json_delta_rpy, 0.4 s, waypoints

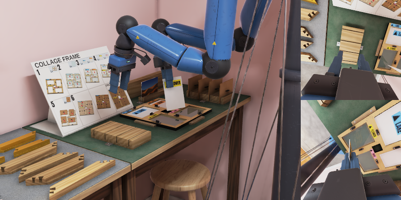R 380 50 157, -23 10 -97, 90 -35 -25, 5. L 425 299 195, 20 0 -98, -1 -100 0, 44. Base. Camera -549 1426 614, 57 -77 -30, -81 -59 -1

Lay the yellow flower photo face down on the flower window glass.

{"right": {"position": {"x": -18.0, "y": 19.8, "z": -25.1}, "rotation": {"roll": 0.6, "pitch": 1.0, "yaw": 7.7}, "grip": 0.00}, "left": {"position": {"x": 0.3, "y": -0.2, "z": 0.6}, "rotation": {"roll": 0.2, "pitch": -0.3, "yaw": 0.2}}, "base": {"forward": 0.0, "left": -0.2, "turn_left": 0.0}}
